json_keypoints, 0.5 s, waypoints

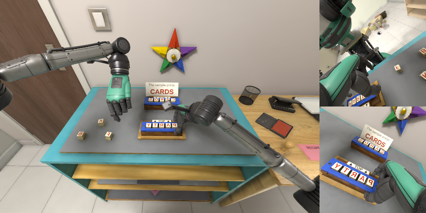R 471 -56 60, -2 23 -97, 100 0 -2, 36, tips 15 12 125, 15 81 125, 6 44 75, -10 40 66, -21 39 60. L 462 158 142, -3 -2 -100, 100 0 -3, 32, tips 15 -14 124, 15 -79 125, 6 -44 74, -10 -40 66, -21 -39 59. Base. Head 1 36. Camera 145 2 474, 73 2 -69, 2 -100 0
{"right": {"points": [473.9, -83.2, 176.9, 443.1, -56.0, 60.7, 499.0, -55.8, 59.4], "thumb": [15.2, 11.7, 124.5], "index": [14.9, 81.5, 125.2], "middle": [6.4, 43.8, 74.6], "ring": [-10.2, 40.3, 66.3], "little": [-21.5, 39.2, 59.9]}, "left": {"points": [464.9, 160.8, 261.5, 487.9, 158.5, 140.9, 435.9, 158.3, 142.2], "thumb": [14.9, -14.4, 124.3], "index": [14.9, -79.3, 125.5], "middle": [6.3, -43.5, 74.0], "ring": [-9.8, -40.2, 66.0], "little": [-21.5, -39.1, 59.5]}, "base": [0.0, 0.0, 0.000], "head": [0.025, 0.624]}

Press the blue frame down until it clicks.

{"right": {"points": [473.4, -83.1, 169.3, 442.7, -55.9, 53.1, 498.5, -55.6, 51.8], "thumb": [15.2, 11.8, 124.5], "index": [14.7, 81.7, 125.9], "middle": [6.4, 43.6, 75.0], "ring": [-10.3, 40.0, 66.7], "little": [-21.2, 39.3, 60.0]}, "left": {"points": [465.1, 160.7, 261.1, 488.1, 158.3, 140.5, 436.1, 158.2, 141.8], "thumb": [14.8, -14.5, 124.3], "index": [14.8, -79.2, 125.5], "middle": [6.3, -43.5, 73.5], "little": [-21.6, -39.2, 59.5]}, "head": [0.023, 0.621]}
